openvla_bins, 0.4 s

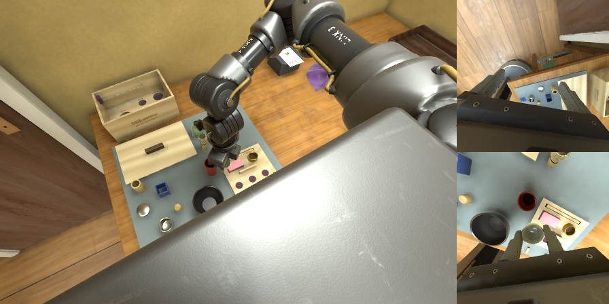R -13 33 670, -1 47 88, 40 -81 43, 42. L -502 141 401, 0 47 88, 5 -88 47, 110. Base. Head -30 62. Camera 738, 0 -47 -88

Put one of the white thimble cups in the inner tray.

188 148 148 128 128 128 76 128 128 128 128 128 128 255 128 128 128 128 128
